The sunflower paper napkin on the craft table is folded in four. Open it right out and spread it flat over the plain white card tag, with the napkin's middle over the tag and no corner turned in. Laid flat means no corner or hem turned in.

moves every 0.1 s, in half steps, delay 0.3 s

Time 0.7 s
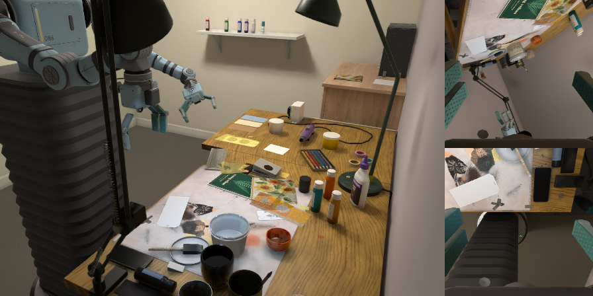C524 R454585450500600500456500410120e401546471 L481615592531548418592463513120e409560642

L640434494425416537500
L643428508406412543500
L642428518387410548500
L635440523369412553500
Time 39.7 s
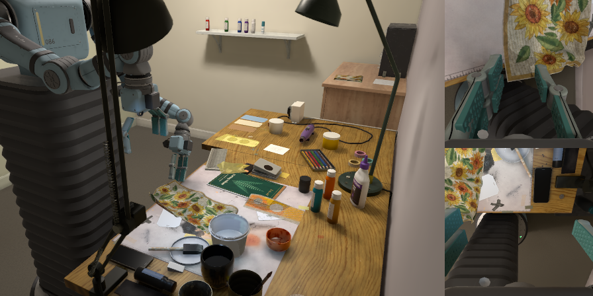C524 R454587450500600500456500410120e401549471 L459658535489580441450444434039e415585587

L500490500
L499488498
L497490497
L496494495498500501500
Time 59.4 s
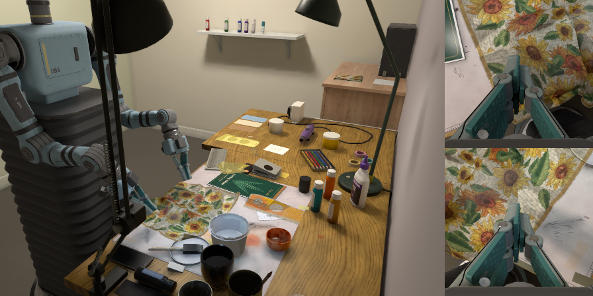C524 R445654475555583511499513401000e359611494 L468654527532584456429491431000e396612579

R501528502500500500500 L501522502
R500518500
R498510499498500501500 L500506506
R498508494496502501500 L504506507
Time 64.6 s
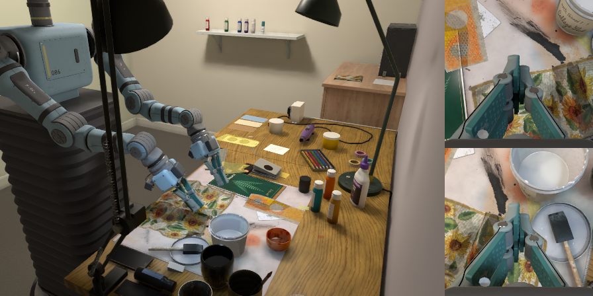C524 R484642461561579494482506402000e391592483 L502641495544579457433497426000e427592553

R500516500e501522502 L500516500e500520500
hold
hold
L498500501
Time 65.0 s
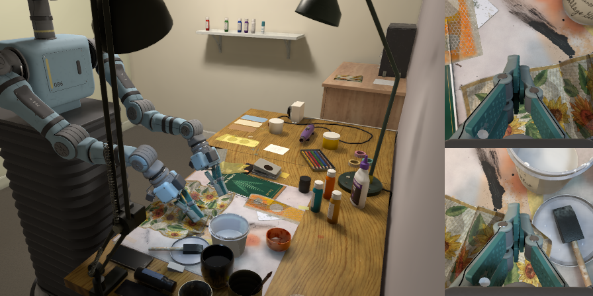C524 R484651461561579494482506402000e391602483 L502651495544579457433497426000e427602553

hold
hold
R500506500 L500506500
R498514499 L500514500
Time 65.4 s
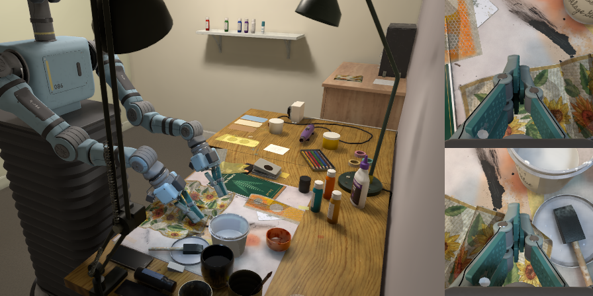C524 R484651461561579494483506402000e391603483 L502651495544579457433497426000e427602553

R498522499 L500522500
R498528499 L498528501
R499530498 L498530501
R499532498 L500532500
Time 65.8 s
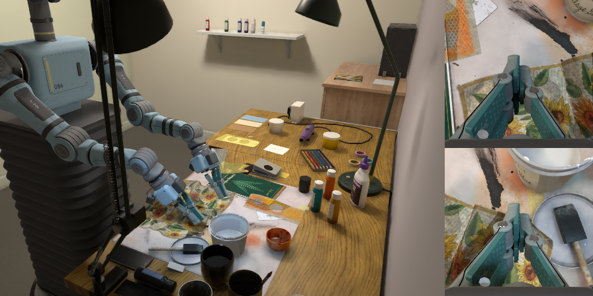C524 R484653461561579494483506402000e391602483 L502653495544579457433497426000e427602553

R499526498 L501526502
R498520499 L501518502
R498510501 L499510502
R498508501 L501508504
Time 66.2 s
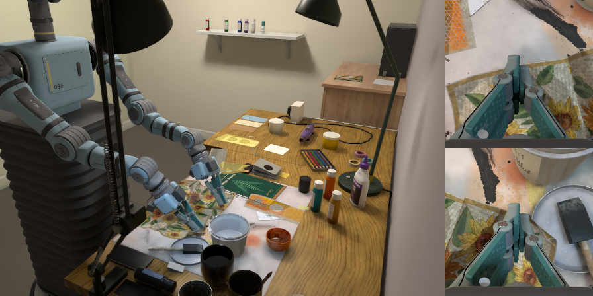C524 R483660460561579494483506402000e392601482 L502660495544579457433497426000e428601553

L505510509
L508508514
L509508518
L509508518
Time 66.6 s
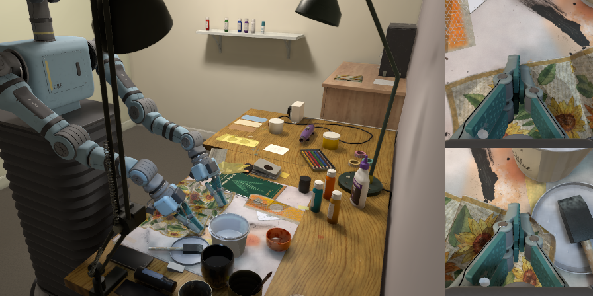C524 R483661460562578494482506402000e393600481 L502661496544578457433497426000e429600553

L507508519
L509508518
L508508514
L505508511
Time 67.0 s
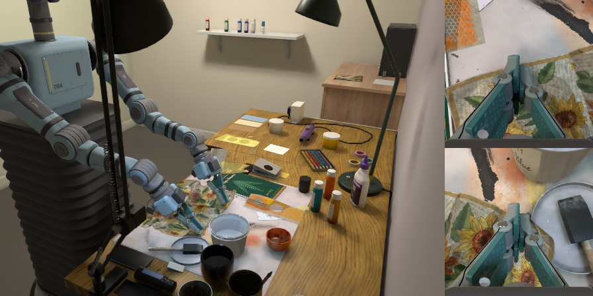C524 R483661460562578494483506402000e393600481 L504661499544579457433497426000e430601555

L504508507
hold
hold
hold
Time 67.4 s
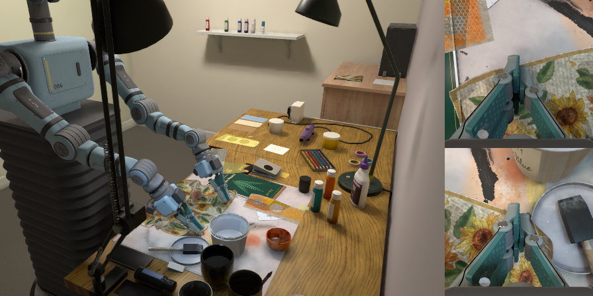C524 R483661460562578494483506402000e393600481 L505661502544578457433497426000e430602557

hold
R498496501 L501496504
R496482501 L499482504
R496460501 L497460503
R488448501500502500511 L492448508500498500511
R467446493498506501500 L486446531502496499500
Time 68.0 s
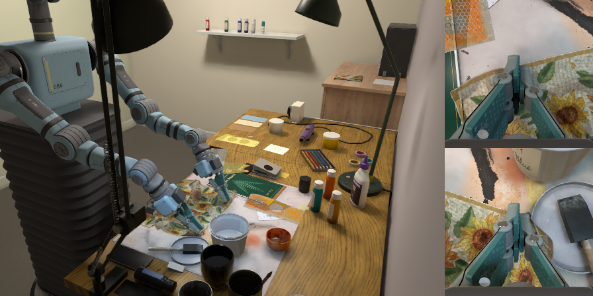C524 R483661460561579494483506402000e392601481 L505661502544579457433497426000e430602558

R447452482497508503524 L481452557504492501524
R430458472497510505500 L480458576506488500500
R422462468498512507516 L479462583508486500518
R419464464498514507500 L477464587509486502500
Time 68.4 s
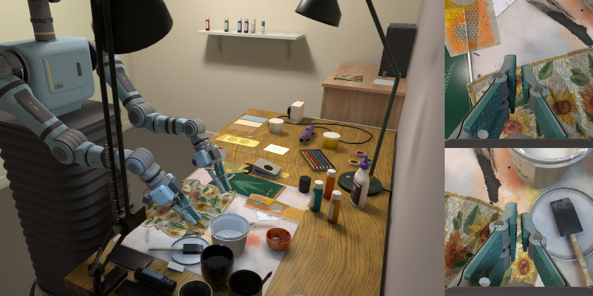C524 R480651460561579492481505402011e388606484 L504651505545579458434497425011e426607559

R417462463498514507519 L477464587509486502519
R419464464498514507500 L479464587509486502500
R417464463496514507519 L477464589509486502520
R417464463496514507500 L477464587509486502500
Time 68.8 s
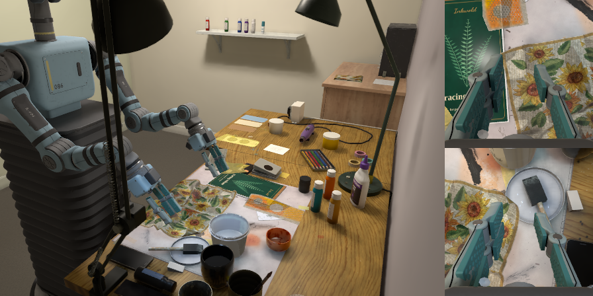C524 R464642453557581486472503404037e378614485 L499642523548581466442501419037e420614568

R419462464498514507518 L479464587509486502518
R424464467498514507500 L479464583509488502500
R429470470498512507509 L481468574509488502508
R448478477498510507500 L487476558507490502500
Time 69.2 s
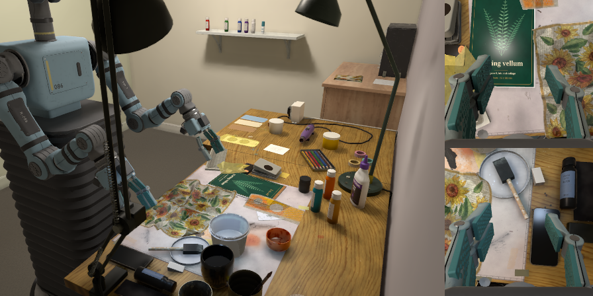C524 R446634446553582478463499407064e370618481 L494634541551582475450505414065e419618579

R467486484 L491486536
R485494492 L497496518502498501500
L500500506
R500500500
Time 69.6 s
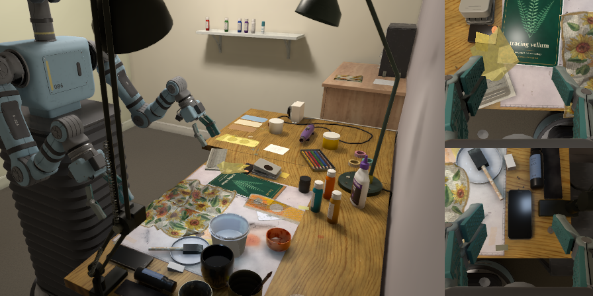C524 R431627440548583473456497410080e363619473 L490627557553583484457509410080e421617591

hold
R500500500
R510506499499494502500
R523514500499484504500
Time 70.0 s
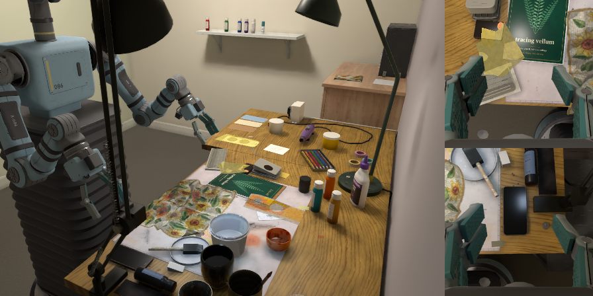C524 R430626439547584472455496411080e362619471 L489626559552584485458510410080e421617594

R535520500499474504500
R544524500499468504500
R546528500497464505500
R546526500497464505500
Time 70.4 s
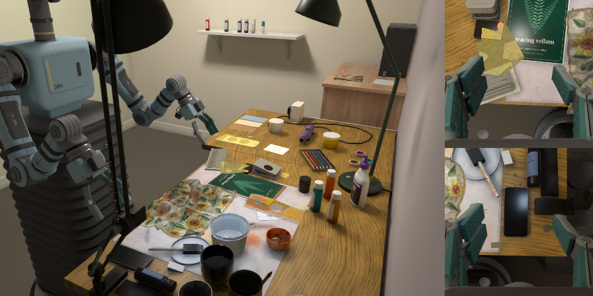C524 R432628439547585475460495408080e363618471 L489626559552584485458510410080e421617594

R548526501497464505500
R546526502497464505500
R546526502497464505500
R548528499497464505500
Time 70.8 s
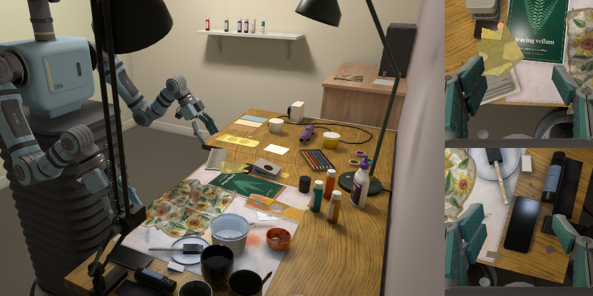C524 R442634438548587486485492401080e368615469 L489626559552584485458510410080e421617594

R548528499497464505500
R545524498499466504500
R537518500499472504500
R527514501499478502500
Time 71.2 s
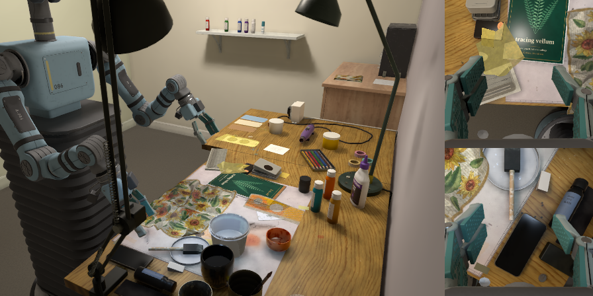C524 R452640438546589497512491401080e376610466 L489626559552584485458510410080e421617594

R515506500498488501500
hold
hold
hold
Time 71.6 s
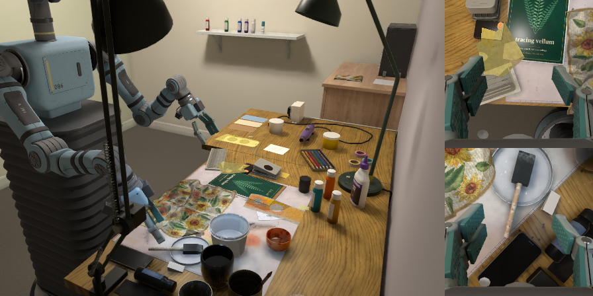C524 R460645438542591506533491406080e384602464 L489626559552584485458510410080e421617594

R501500504504508499496
R503500510508518498489
R504500513510526497500
R504498515512530497492
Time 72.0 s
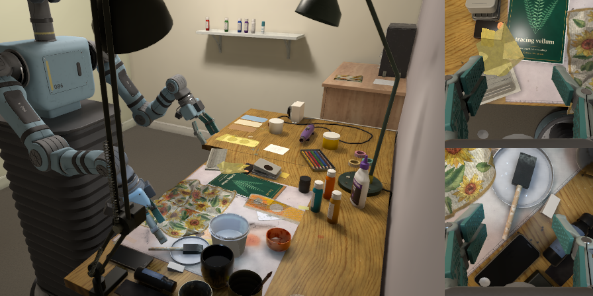C524 R461645438542591507535491407080e385601463 L489626559552584485458510410080e421617594

R503496518513532496500
R503498520515532496493
R505498517515532496500
R502500516514532498493
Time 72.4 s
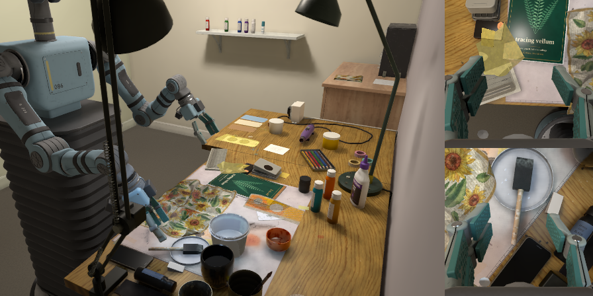C524 R462645441544590505518497402063e384603466 L489626559552584485458510410080e421617594

R503498518514532498500
R503498518514532498494
R505498517515532496500
R505498517515532496494
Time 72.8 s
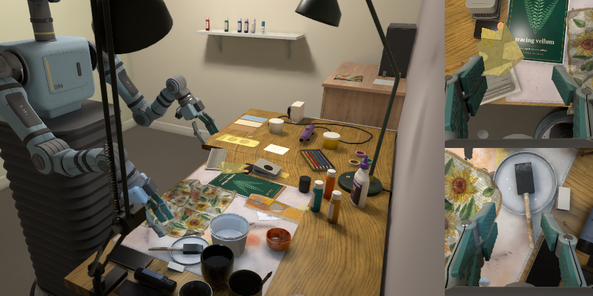C524 R462644445548588503493508401049e383606469 L489626559552584485458510410080e421617593

R503498518514532498500
R504498515514532498495
R504500515515532496500
R502502514515532496495
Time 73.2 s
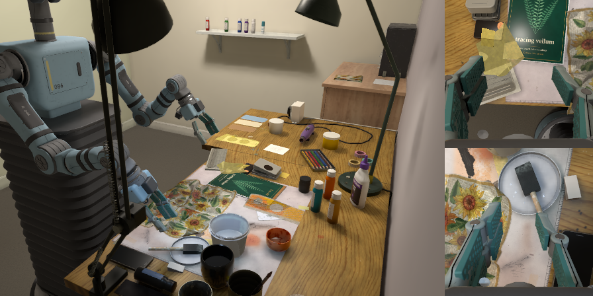C524 R463644449550586501469519407037e382609473 L489626559552584485458510410080e421617594

R502502514515532496500
R504500513516532498496
R502502514516532498500
R502502514517532495496
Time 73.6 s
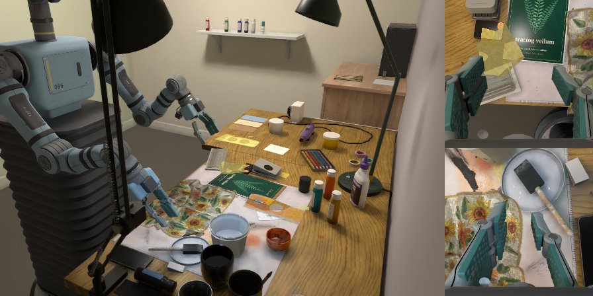C524 R464644452552585498448530420027e381610477 L489626559552584485458510410080e421617594

R503502512517532495500
R503504510517530495497
R501506510517530495500
R501506510517530495497
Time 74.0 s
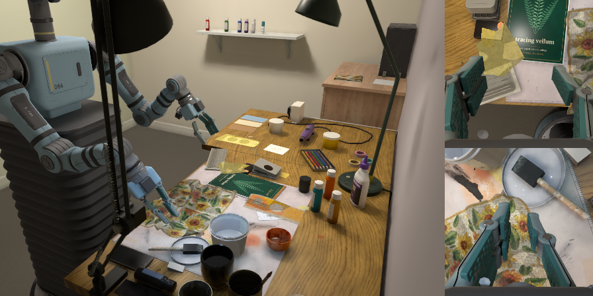C524 R465644455554584496432541439018e381612481 L489626559552584485458510410080e421617594

R502504508517530495500
R502506506517530495500
R502508506517530493500
R502508508519530493497
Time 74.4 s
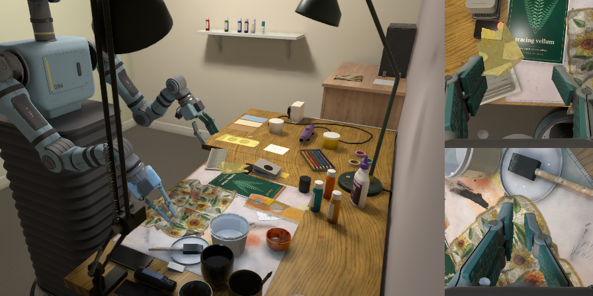C524 R465645457556583494422550462012e380613484 L489626559552584485458510410080e421617594

R500506508519530495500
R500506506519530495500
R502508506517530495500
R502508506517530495500
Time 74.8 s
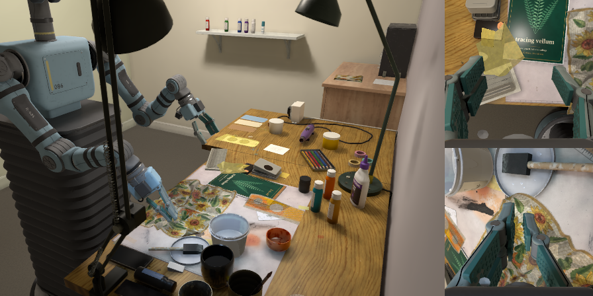C524 R466647459558581492418557491008e379614487 L489626559552584485458510410080e421617594

R502508506519530493500
R502508506521528492492
R499508504521528494500
R499510504522526496500
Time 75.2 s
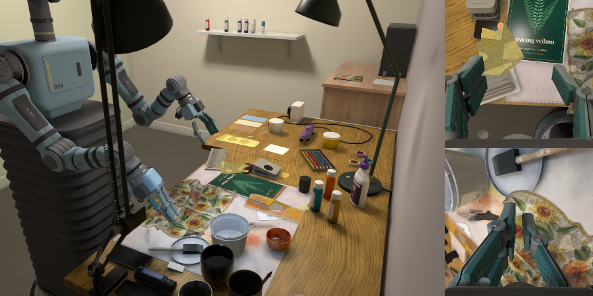C524 R466649460559580490421559515008e378614489 L489626559552584485458510410080e421617594

R503516503518520497500
R504524501510514497500
R506534498504510499500
R508538498498506499500
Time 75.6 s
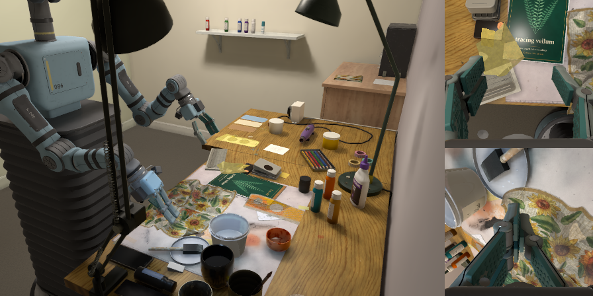C524 R466651461560579490429558540000e377615490 L489626559552584485458510410080e421617594

R512526492494504500500
R517512487492504500500
R520504484490504503500
R520500484492502502500
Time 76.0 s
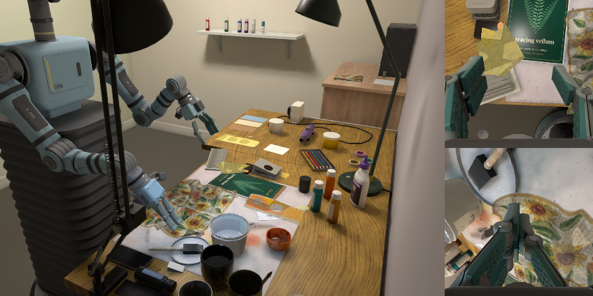C524 R468657461560579489434557548000e377615490 L489626559552584485458510410080e421617594

R520498484492502502500
R520500482492502502500
R520498484494502502500
R519498484494502502510
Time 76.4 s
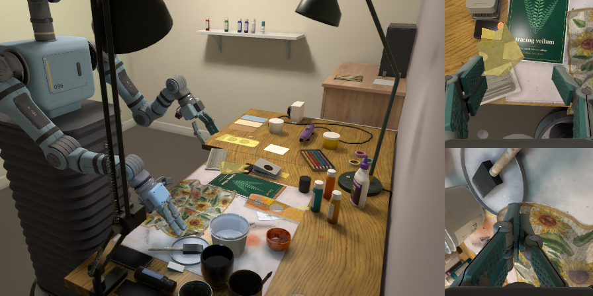C524 R472659458559579483434559547000e382612488 L489626559552584485458510410080e421617594

R517498485494502502500
R513498488496500501516
R512498490496500501500
R514496490496502501507
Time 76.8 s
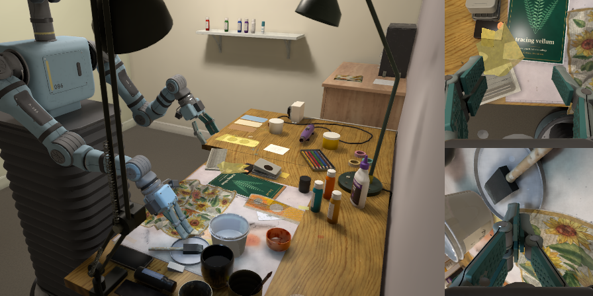C524 R476659454557579478434560545002e387608486 L489626559552584485458510410080e421617594

R516498489
R514500490
R510500491
R508500492
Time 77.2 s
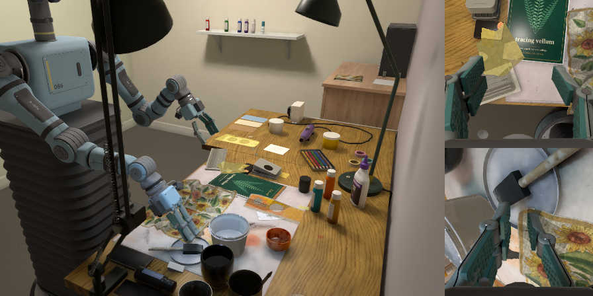C524 R480659451556579475434561544024e392602483 L489626559552584485458510410080e421617594

R507500494
R507500494
hold
hold
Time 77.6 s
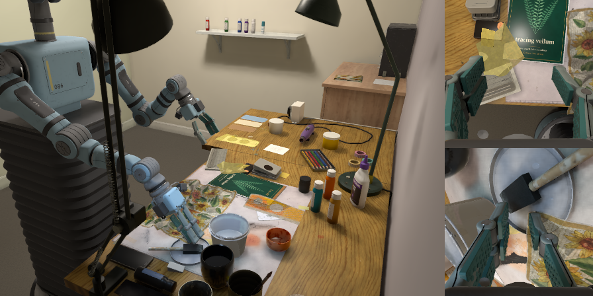C524 R482659449556579475434561544024e394599481 L489626559552584485458510410080e421617594

hold
hold
R498490501500500500504
R498480499500500500513
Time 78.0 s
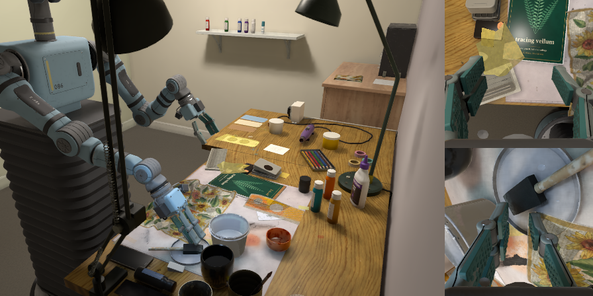C524 R483659449556579475434561544024e395597480 L489626559552584485458510410080e421617594

R496466499
R493456498501498498509
R491454498503498497500
R491456498504500499505
R495464497
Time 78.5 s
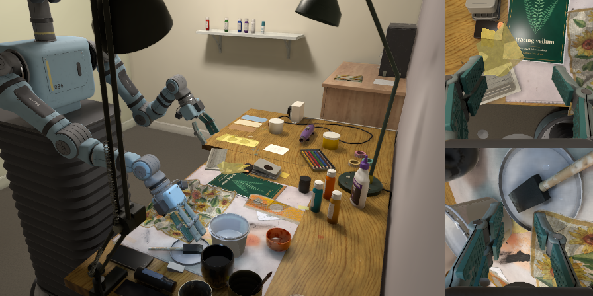C524 R483655449556579475434561544037e394599481 L489626559552584485458510410080e421617594

R497476497
R498486499
hold
hold
